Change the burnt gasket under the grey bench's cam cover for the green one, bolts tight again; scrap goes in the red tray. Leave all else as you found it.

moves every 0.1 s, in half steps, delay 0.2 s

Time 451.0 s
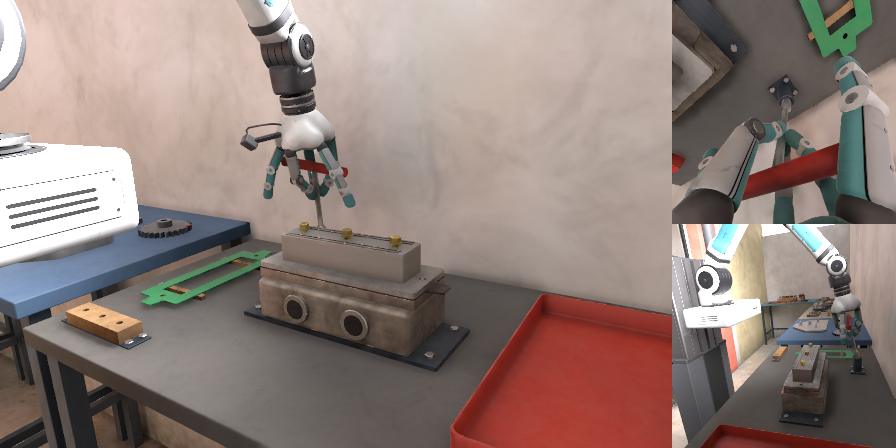C516 R487547477511598515555481581003t500491646i589471645m505507646r493509647l406469644e441414404

R509500510t499519487m488487488r513484486
R502496501497500503500
R499496496
hold
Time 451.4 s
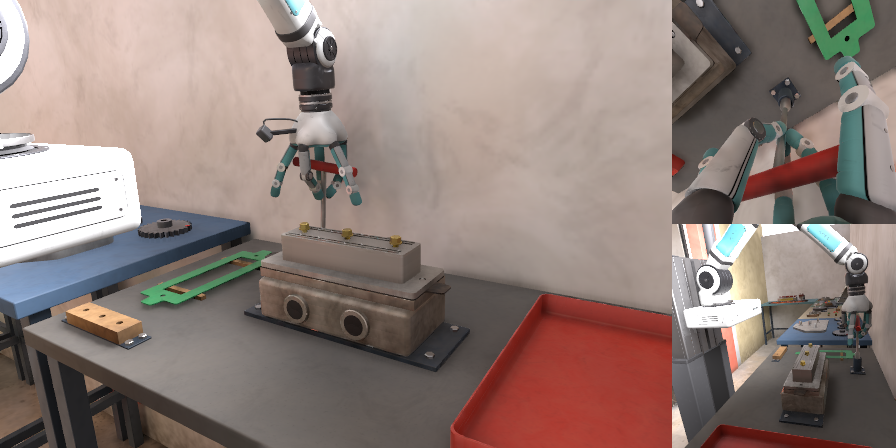C516 R490548481502600503556496583003t500491646i589471645m505507646r493509646l406470644e446421412

R501498498
Rt499519487
Rt499519487
R500496500t499519487
Rt499519487
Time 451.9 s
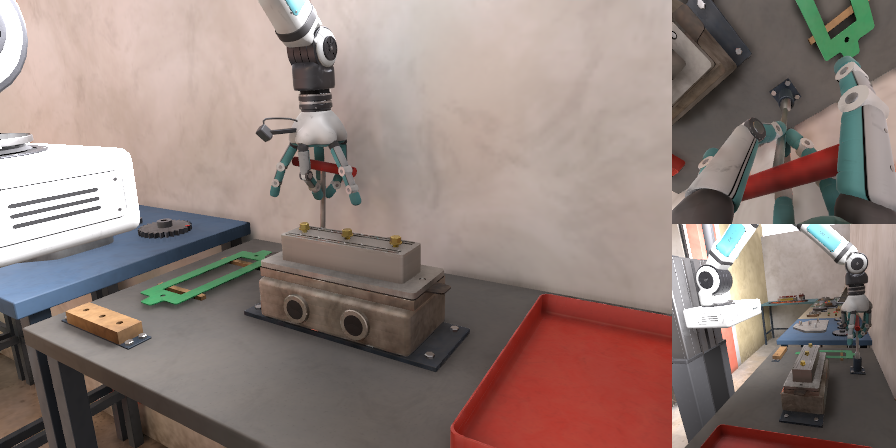C516 R490548481502600503556497583003t500491646i589471645m505507646r493509646l406469644e446421412

R501498498t499519487
Rt499519487
Rt499519487
R499506497t499519487
R497524501497500501500t499519487
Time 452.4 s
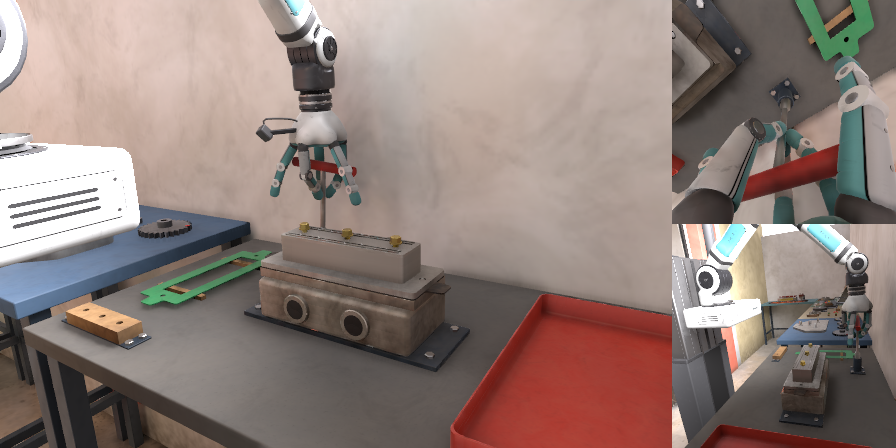C516 R490548481502600503556497583003t500491646i589471645m505507646r493509646l406469644e446422412

R499538504t498519487
R500540506497500503500t498519487
R499534502t498519487
R498524499t498519487
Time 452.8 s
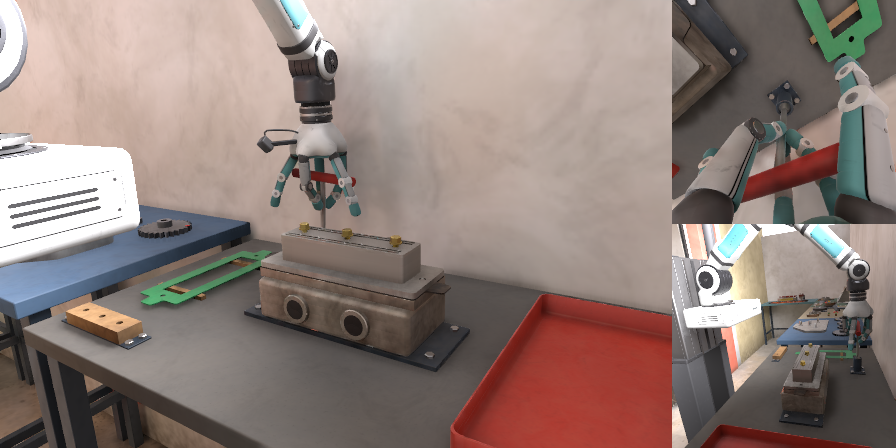C516 R490555482501600501556498583003t500491646i589471645m505507646r493509646l406470644e448425415

R499512497t498519487
Rt498519487
Rt498519487
Rt498519487
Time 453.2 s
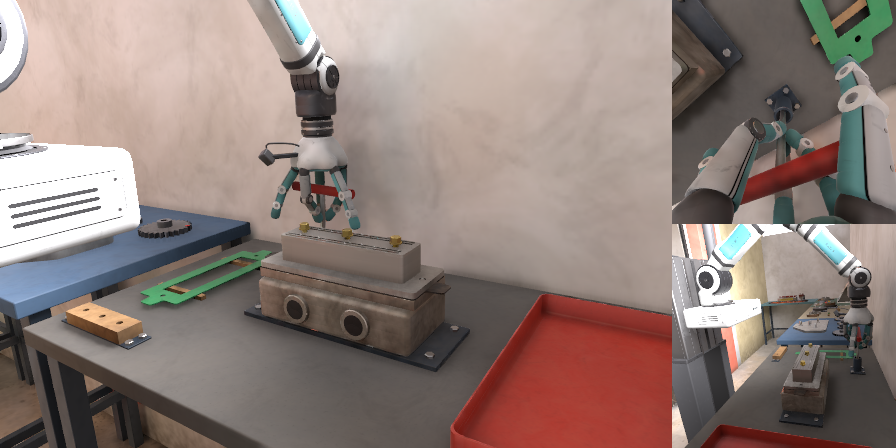C516 R489560483500600500556500583003t500491646i589471645m505507646r493509646l406469644e449428418

Rt498519487
Rt498519487
Rt498519487
R499496496t498519487
Rt498519487
Rt498519487m488488489
Rt498519487
Rt498519487
Rt499514491m491490492r511487490
R501492498t500505497m497497497r504495497
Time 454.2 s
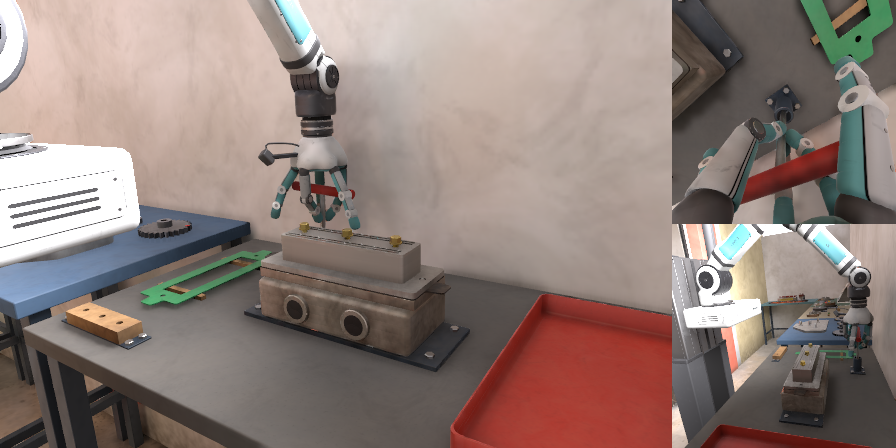C516 R489560483500600501556500583003t500491646i589471645m505507646r493509646l406469644e449428418

R501486496t500499500m500501500r500501500
R501484496
R499484497m500500499r499500500
R499484497t500500499m501501499r499500499
R501478496t500497499m502503500r498502499
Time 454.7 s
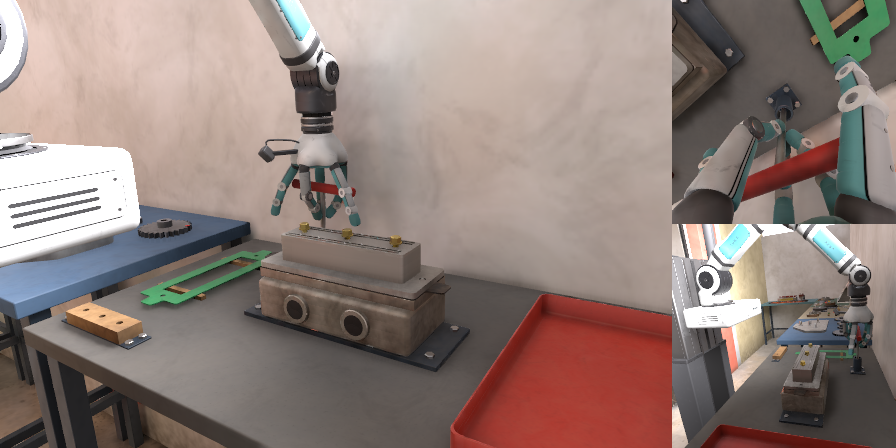C516 R489558483500600501556499583007t500489647i589471645m505508647r492511647l406469644e449427417

R501454496t500492500i508498496m505507501r497505499l494498496
R501430496t500489500i513496492m507509501r495508499l490497493
R502418488t500489500i513496492m508510500r494509500l486495490
R504422476t500489500i513496491m508510500r493510500l489496492
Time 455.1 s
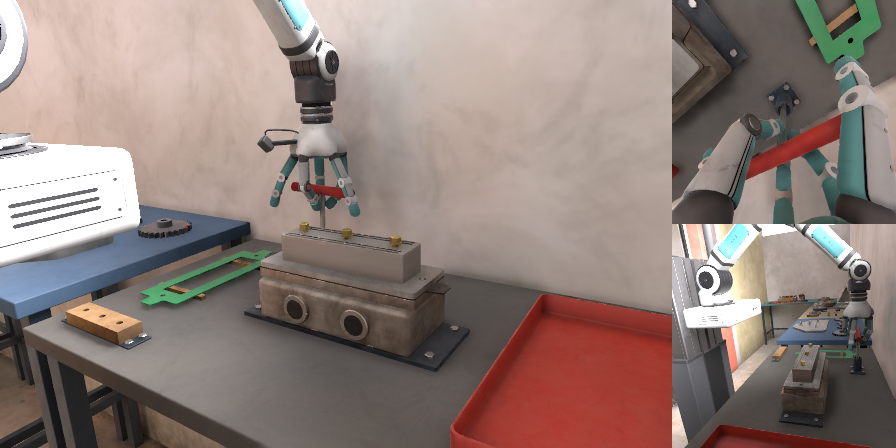C516 R489552483500600501556499583013t500486646i591470645m507510646r490513646l405469643e448424415

R511450443t500489501i512496491m507510501r493510501l491497492
R519480409t500489501i509497492m507510501r493510501
R521496395t500489500m507510500r493510500l496499496
R520502393t500489500m507510500r493510500l496499496
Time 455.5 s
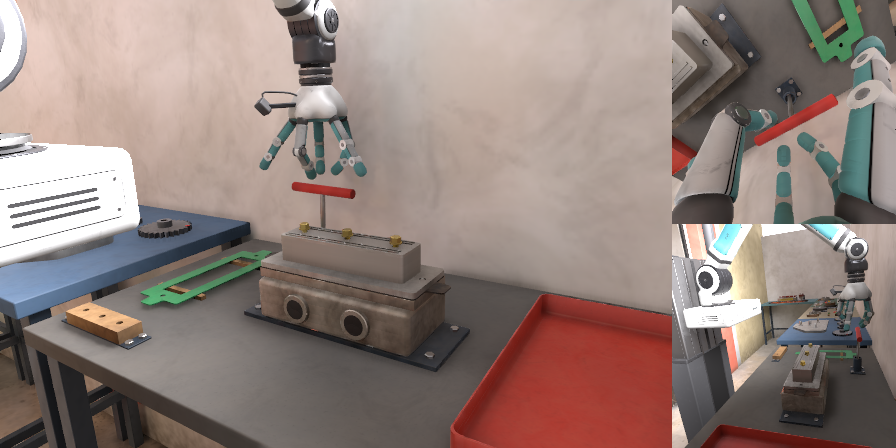C516 R491537476500600501556499583041t500471646i607465634m516522646r483523646l391464633e444416406

R520504393t500489500i504499496m507510500r493510500l496499496
R520502393498500499500t500491500i504499496m506508500
R521502391
R522506393
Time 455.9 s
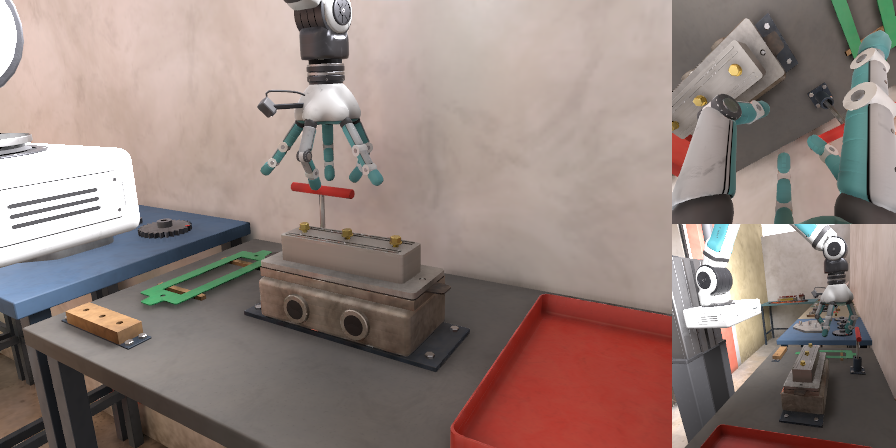C516 R495537453500600501556499583069t500458647i609465633m524533647r474535646l391465633e443409394

R519520403l494498494
R515536419
R509558450
R505572480l496499496
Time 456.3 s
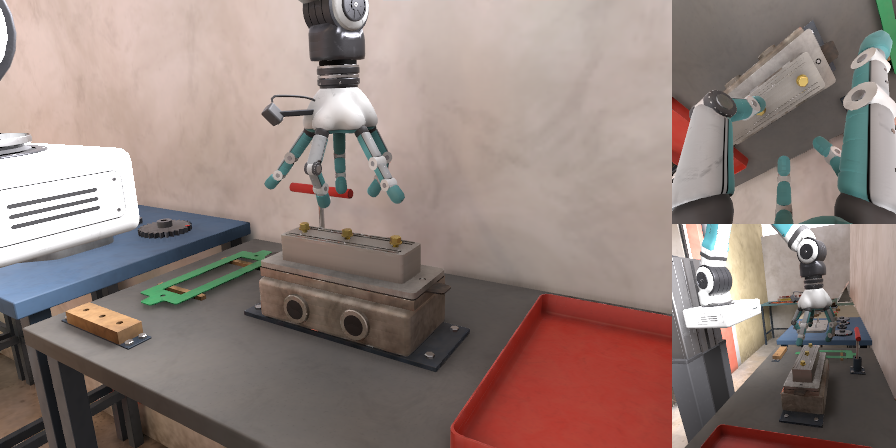C516 R500539430500600501556499583079t500452647i609465633m528538647r472539647l392465633e443406384

R501566496
R498548499
R496524499
Ri502499498l498499498
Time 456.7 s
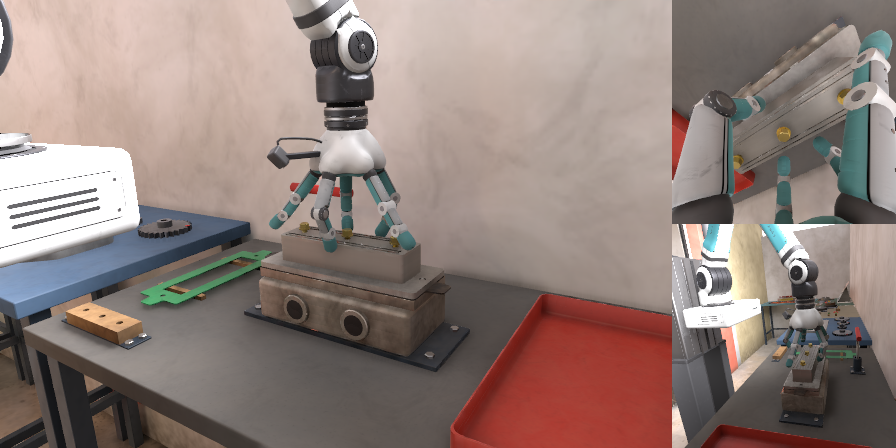C516 R501554424500600500556500583080t500452647i609465633m528538647r472539647l390464632e451410387

Ri498501502l498499498
Ri499501501
hold
Ri500501500l498499497
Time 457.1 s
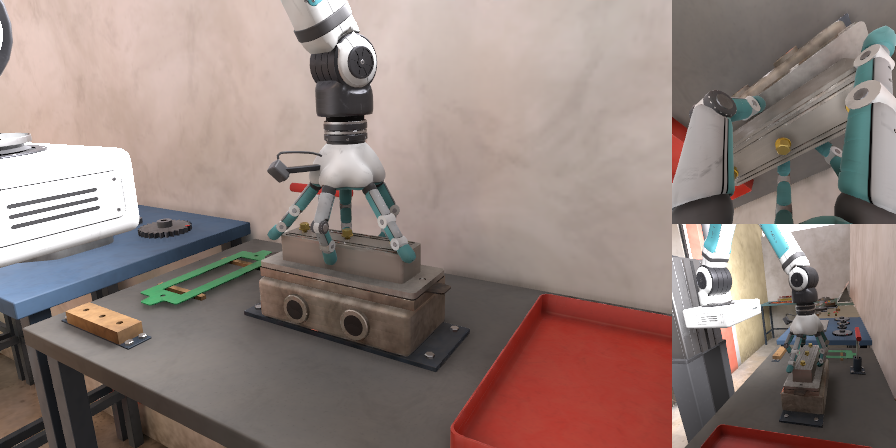C516 R501557424500600500556500583080t500452647i610463631m528538647r472539647l389464631e453411389

hold
Ri501501499l496498496
hold
Rl496498495
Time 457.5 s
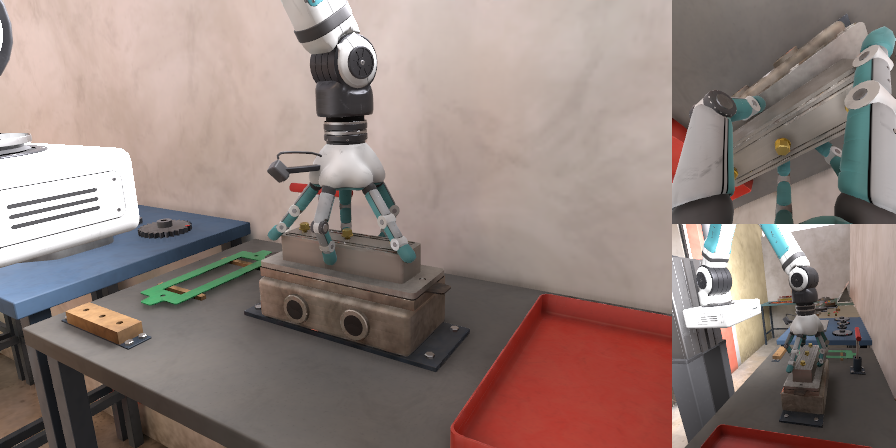C516 R501557424500600500556500583080t500452647i610464632m528538647r472539647l388464630e453411389

Ri501501498l501500500
Ri501501498l501501501
Ri502501497l500501500
Ri502501497l502501502
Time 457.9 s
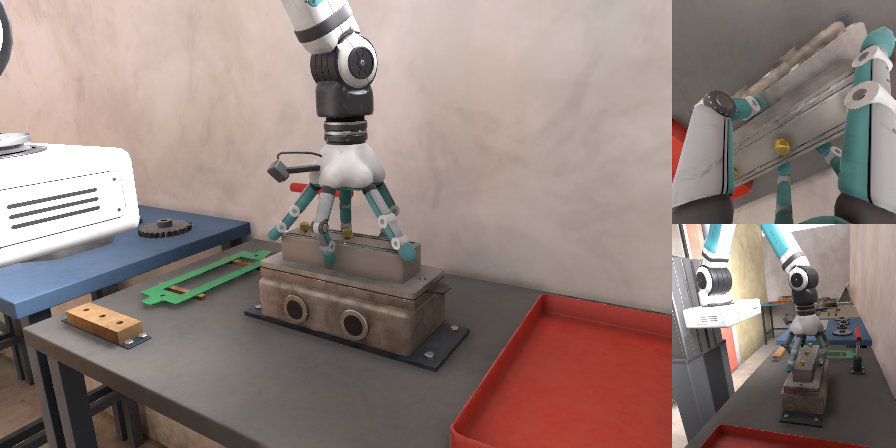C516 R501557424499600500556500583080t500452647i610464631m528538647r472539647l387463629e453412389

Ri502501497
Ri502501496
Ri503501495
Ri504500494
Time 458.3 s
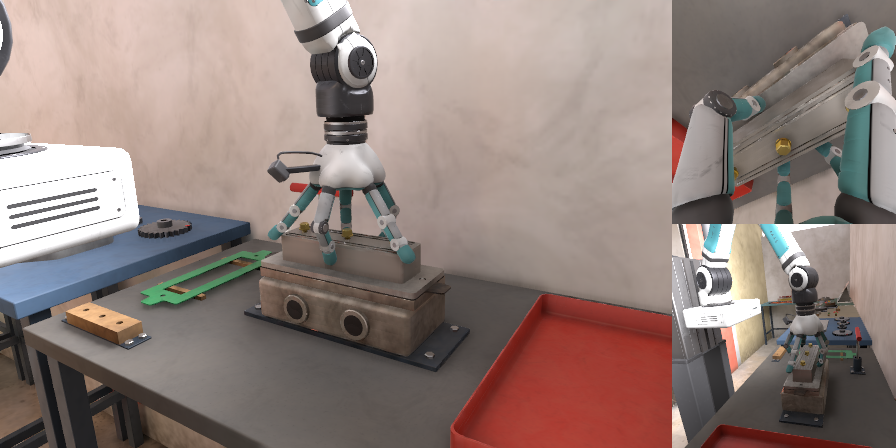C516 R501557424500600500556500583080t500452647i611464631m528538647r472539647l389464631e453411389

Ri505500493l501500500
Ri506499492
Ri506499491
Ri507498490l495499495
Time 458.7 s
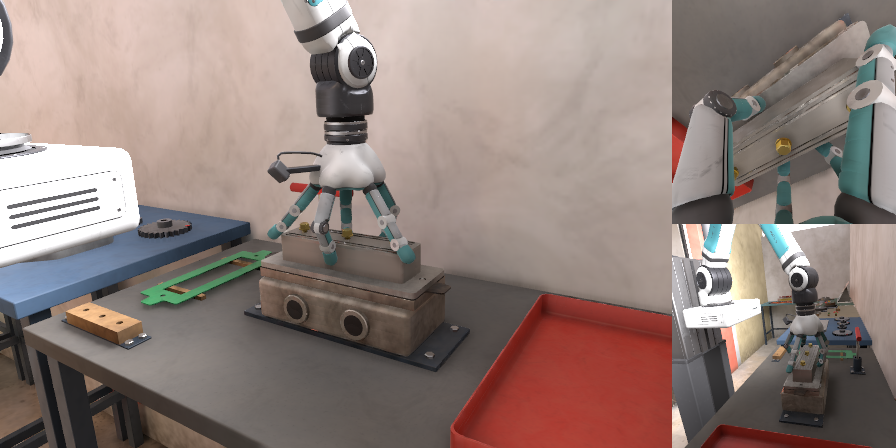C516 R501557424500600500556500583080t500452647i613464629m528538647r472539647l390464631e453411389

Ri501498498l495499494
Ri498499501l495499494
Ri497500502l496500494
Ri497501503l500501498
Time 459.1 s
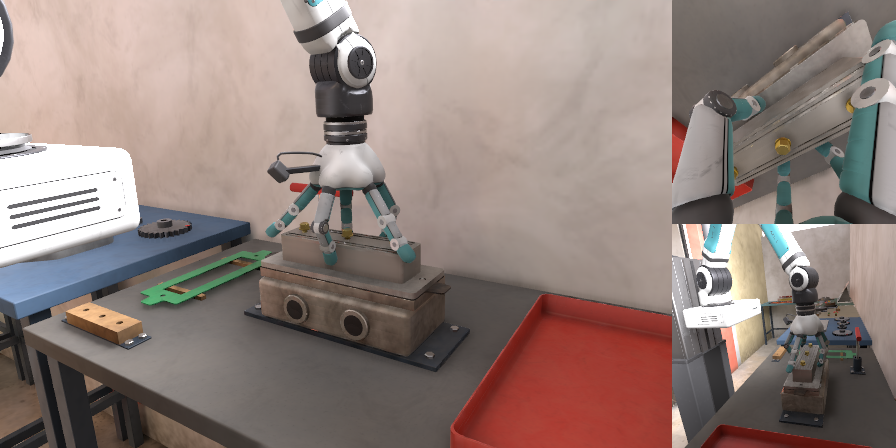C516 R501557424500600500556500583080t500452647i614464628m528538647r472539647l388463630e453411389

Rt500503500i501500499m498497500r502497500l498500498
Rt500507500m496494500r504495500l499499499
Rt500510500m494492500r506492500
Rt500511500m493491500r507491500
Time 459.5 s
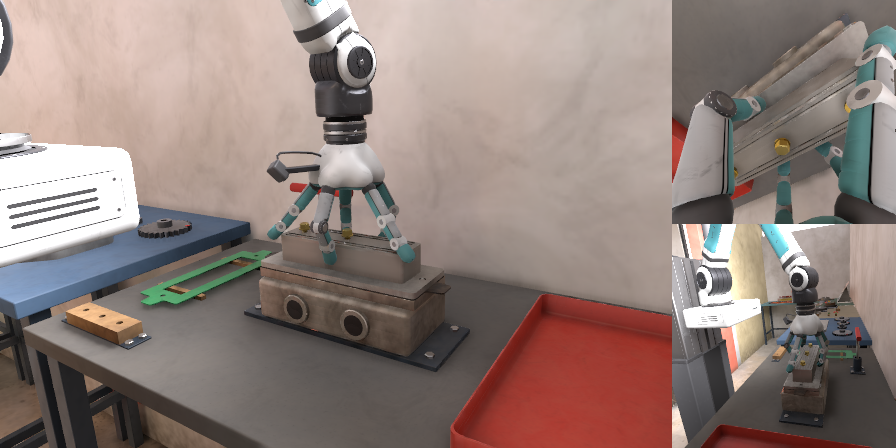C516 R501557424500600500556500583077t500454647i611464631m527537647r472538647l388464630e453411389

Rt500511500m493491500r507490500
Rt500506498i501500499m497495498r502496499l501500500
Rt500518492i498500501m491486493r508487494l503501503
Rt500530483i495501504m485477486r515478487l505502505
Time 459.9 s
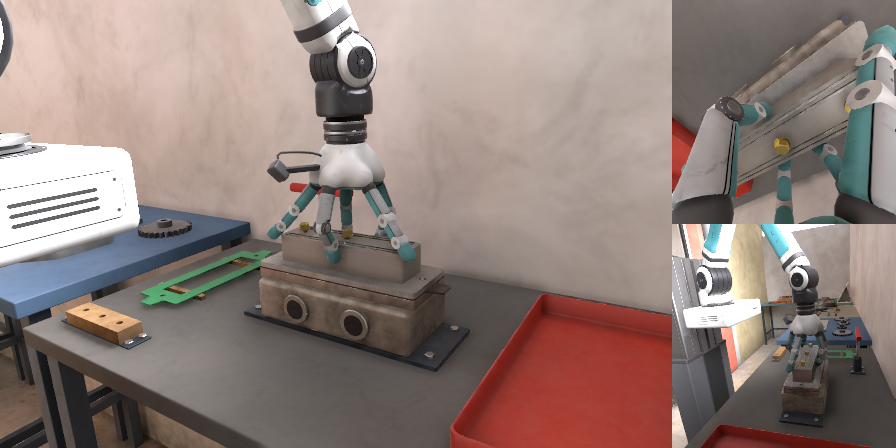C516 R501557424500600500556500583061t500462648i611464630m522532648r478531648l387463629e453411389

R501494498t500532482i493502506m484475486r516476486l507503506
R501486498t500534482i491503507m484473486r516474486l508503507
R501468498i492504507m486472486r514474487l507502506
R501450498i493504506r513473487
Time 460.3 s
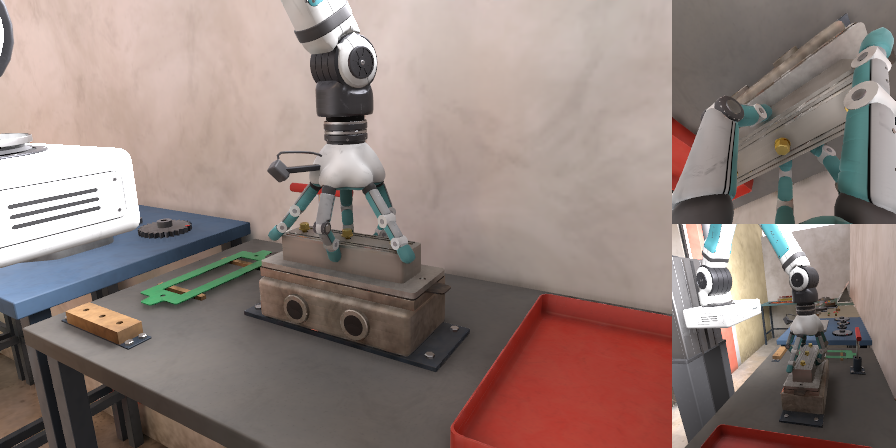C516 R501556424500600500556500583057t500464646i609463633m519532646r481531646l389464631e453411389

R497436490m488470485l508503507
R493434478
R485448459
R475472432i497504503m489469486
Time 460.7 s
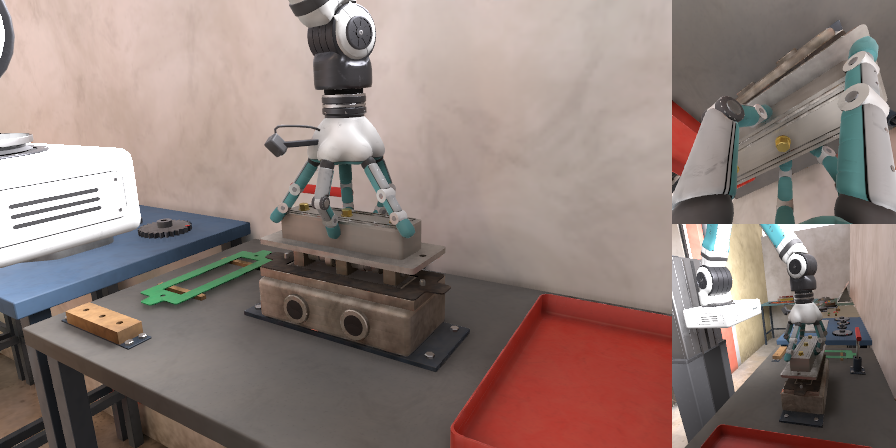C516 R501546423500600500556500583057t500464646i603464637m519532646r480531646l390463631e447407384

R472488416r513472486
R469494411
R469502413m490469485r512472486
R470512416
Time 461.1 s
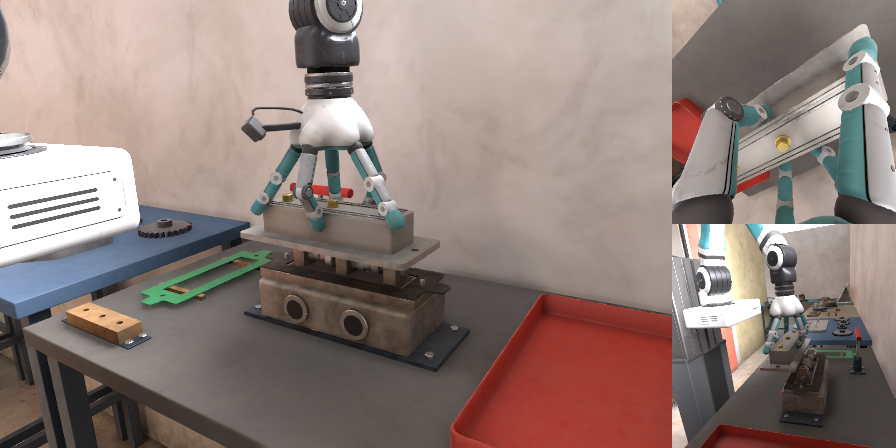C516 R496541408500600501556499583057t500464646i602464638m519532646r480531646l390464632e439402375

R475528426t500533482m491468486
R480550442
R487568464m492468486r511472487
R495576483
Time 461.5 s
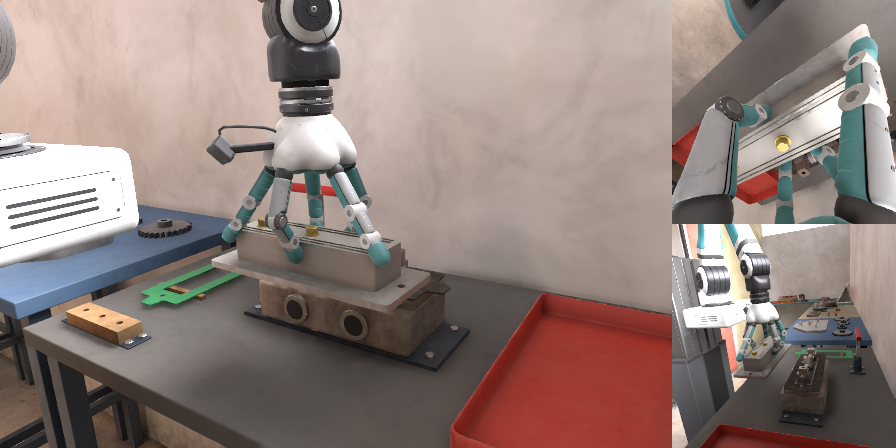C516 R490547391500600501556499583057t500464646i602464637m519532646r480531646l390464631e435400369

R498580495
R498580499
R498572499t500534481m493468486r510472487
R500558500
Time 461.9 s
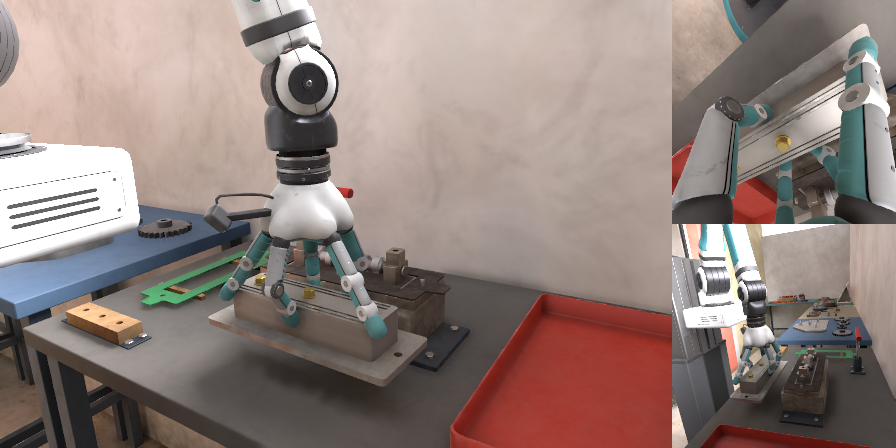C516 R488565387500600500556500583057t500464646i602464637m519532646r480531646l390464632e451406373

R498540499
R496522499
R499508497t500533482m494467486r509472488
hold
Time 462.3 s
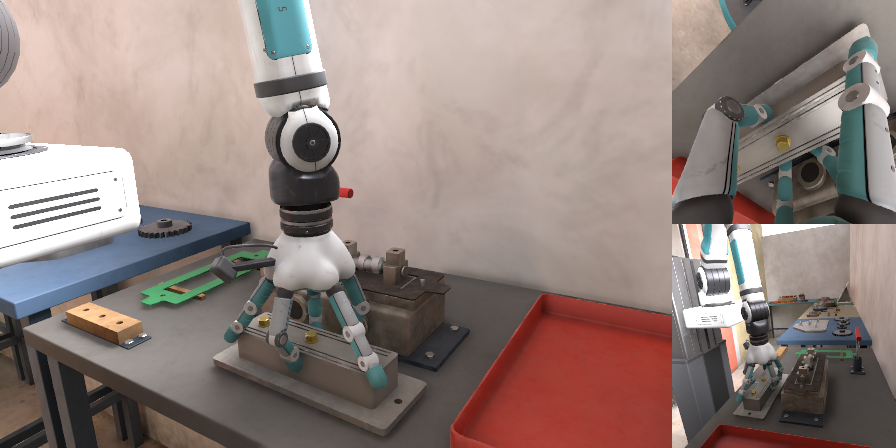C516 R488578388500600500556500583057t500464646i602464637m519532646r480531646l390464632e465416379

hold
Rm495467486r508472488
hold
R498498499t500518493i499502501m496482494r506487495l503501503
R498494499t500501500i500501500m499500500r501500500l499500500
R498478499t500499500i500501500m500501500r500501500
R500456500m501500500r499500500
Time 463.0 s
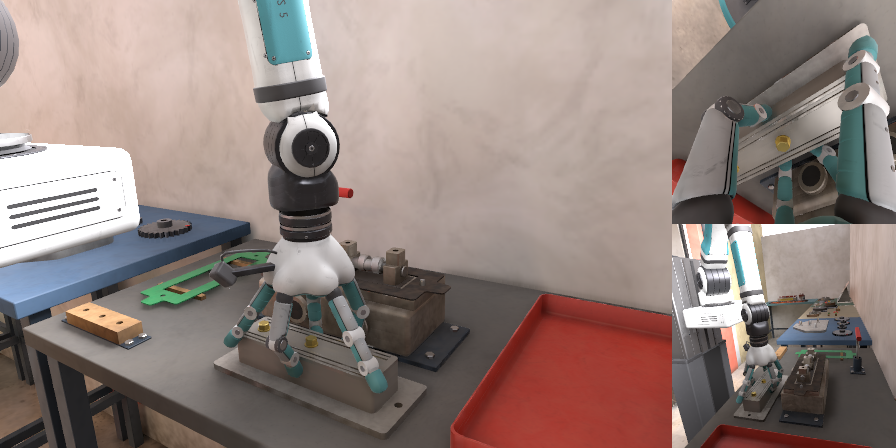C516 R488578387501600500556500583058t500464646i602463637m519532646r480531646l390463631e466417379

R499434497t500500499i502500499m501500500r499500500l500500501
R499420497t500500499i503499498m501500500r499501500l502500502
R498414499t500495500i506499496m504503500r496504500l499500499
R499412502t500491501i506500495m507505500r494506500
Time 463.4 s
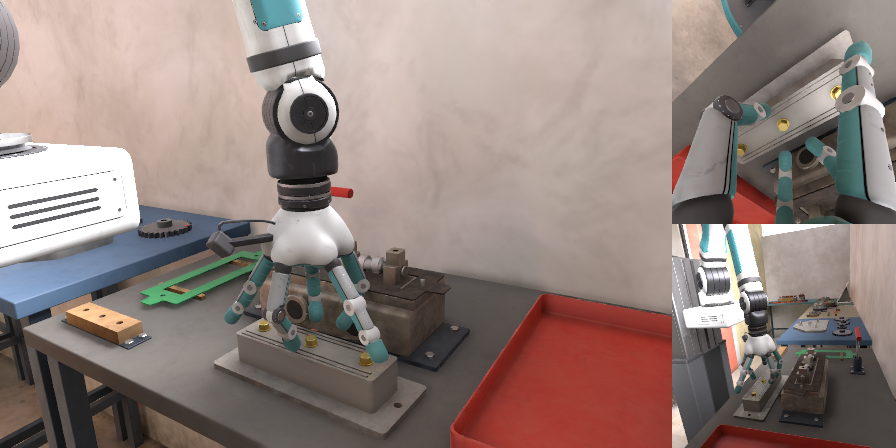C516 R488568387500600500556500583061t500462646i600465639m520533647r479532647l389464631e458411376

R506418515t500489501m509507500r492508500l497500497
R513428536t500488500i505500497m508509500r492509500
R521448560t500488500i505499496m508509500r492509500l497499498
R529472580t500489500i504500497m507510500r493509500
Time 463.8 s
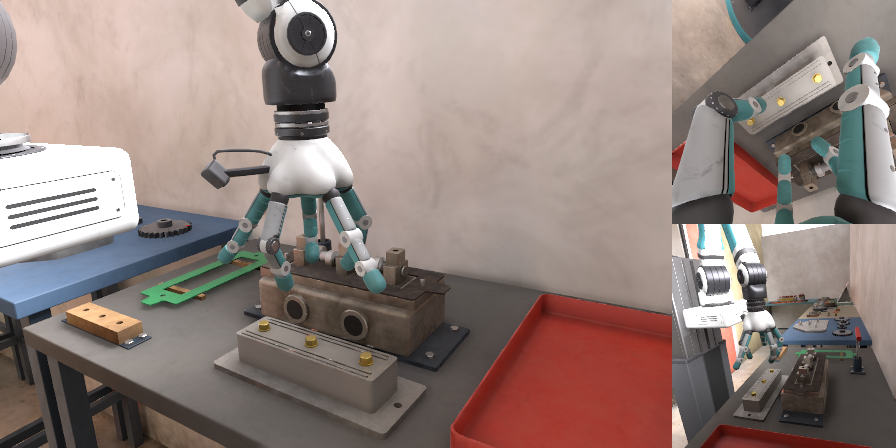C516 R489549390501600500556499583079t500452647i603465637m527539647r473539647l391465633e439401370

R533492588t500489500i507499494m507510500r493510500l496499496
R534498590t500489500m507510500r493510500
R531504587t500491500m506507500r494508500
R529516582t500495500i502499498
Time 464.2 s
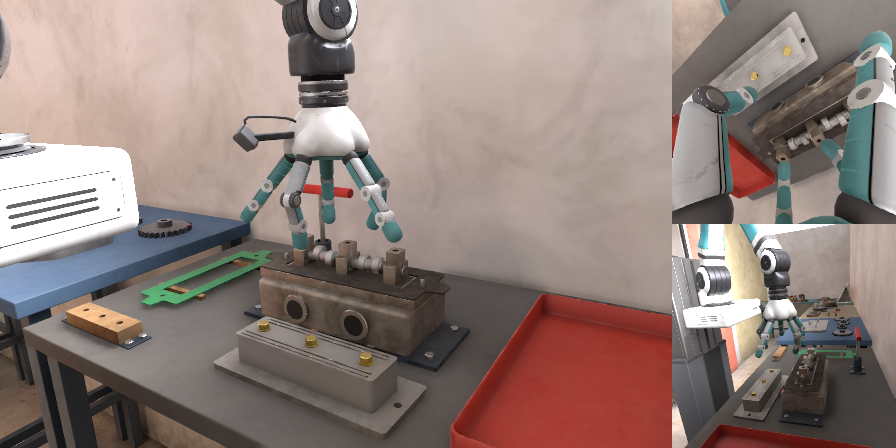C516 R496544408500600500556500583107t500438647i610465632m536550647r464550647l389464630e439402374

R523534563
R512554534
R504564512
R500564500
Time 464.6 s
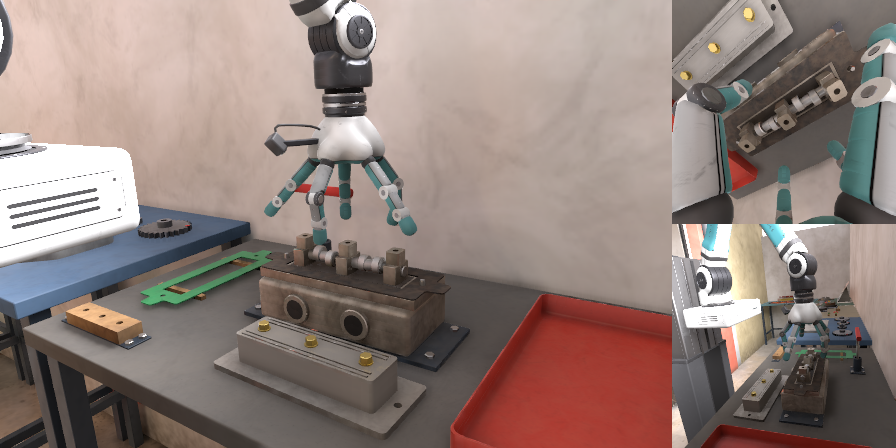C516 R501549424500600499556501583121t500431647i613464629m540555647r460556647l387464629e447407384

R499554497
R499542497
R499526497
R501510498
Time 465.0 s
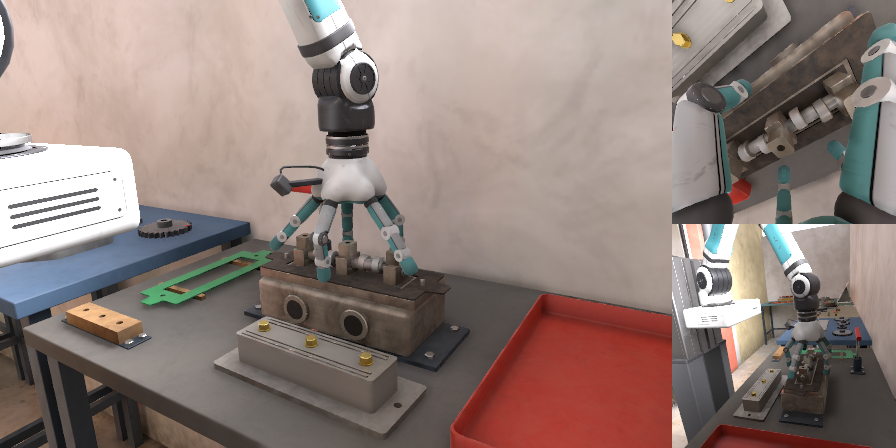C516 R502563425500600500556500583121t500431647i613463629m540555647r460556647l387464629e456414391

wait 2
Rt500503500m499500500r501499500
Rt500507500m498497500r503496500
Rt500506500
Rt500503500m498497500r503496500
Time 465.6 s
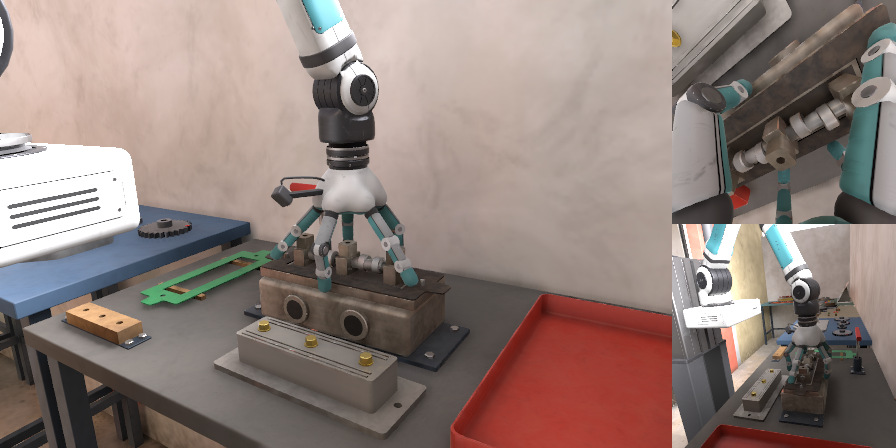C516 R502565425500600500556500583121t500432647i613463629m540555647r460556647l387464629e458416393

Rt500496500m498497500r503496500
Rm498497500r502497500
Rt500499500m499499500r501499500
Rt500504500i498501502m499498500r501498500l504501504
Rt500505500i496501504l505501505
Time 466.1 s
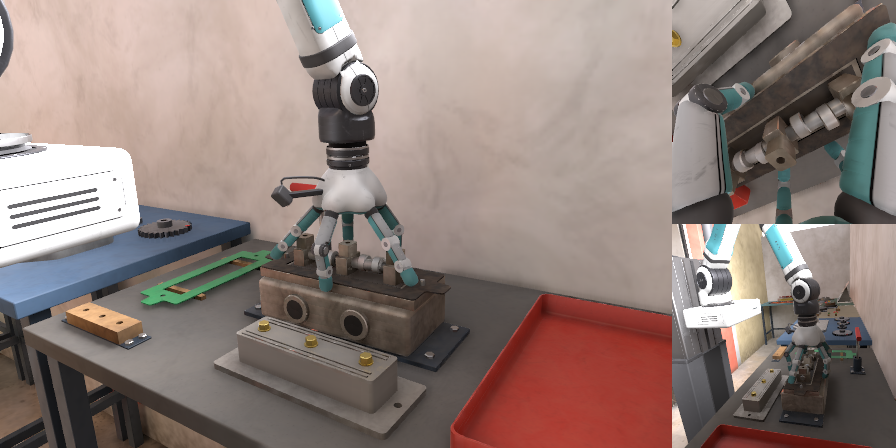C516 R502565425500600500556500583112t500433647i613463629m537551647r464550647l387464629e458416393

Rt500505500i495502505m498498500r502497500l506502505
Rm498497500
Ri497501503r502497500l503501502
Rl505502504
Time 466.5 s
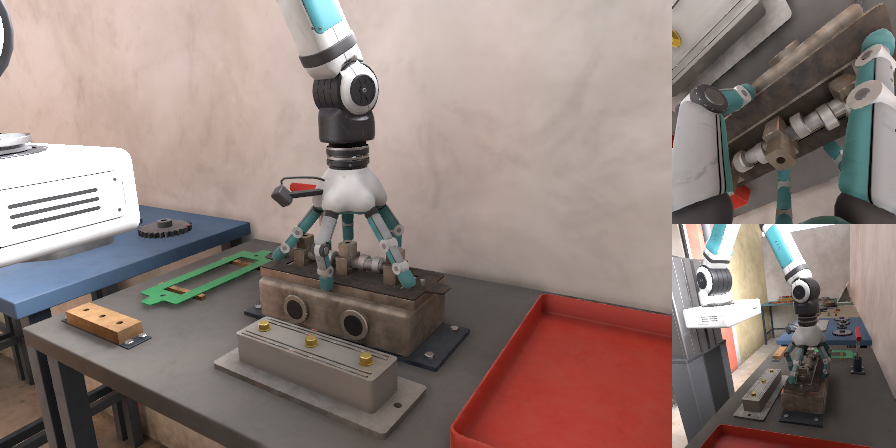C516 R502565425500600500556500583109t500437647i609465633m537551647r464550647l392465634e458416393

Rl505502504
hold
Rr502496500
R499492497
R499484497
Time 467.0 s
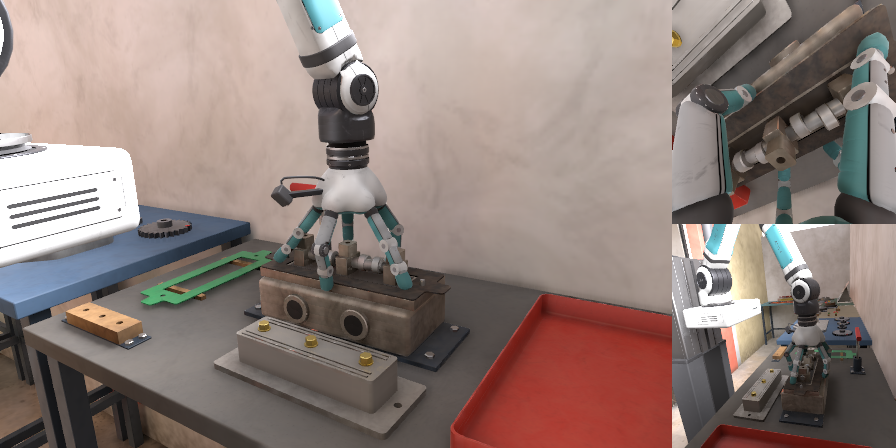C516 R502565425500600500556500583108t500437647i607465634m536550647r464550647l397466637e458416393

R499470497
R501456498
R500446500
R501442496500504500500
